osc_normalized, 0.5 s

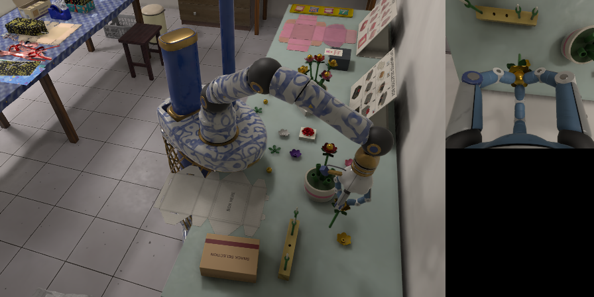R 598 67 238, -7 -11 -99, -19 98 -9, 15, tips 0 -17 132, 14 7 132, -13 8 132. Base. Camera 892 -553 1085, -59 40 -70, 60 80 -5

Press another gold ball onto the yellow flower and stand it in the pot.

[-0.084, 0.704, 0.081, -0.150, 0.145, 0.336, 0.99, 0.000, 0.000, 0.000, 0.000, 0.000, 0.000, 0.000, 0.000, 0.000, 0.000, 0.000, 0.000]
